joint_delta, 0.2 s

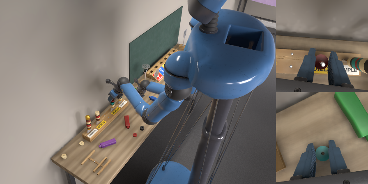R joints 9 -6 90 -11 -56 -158, 486 -315 19, 44 -23 -87, -45 -89 1, 27. L joints -37 22 77 -11 -71 -158, 577 -112 143, 48 -14 -87, -29 -96 0, 27. Torso joints 782. Base. Camera -54 1046 1296, 27 -72 -64, -93 -38 3

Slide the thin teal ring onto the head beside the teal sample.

R500500500500500500474 L500500489499511503514 B500500500
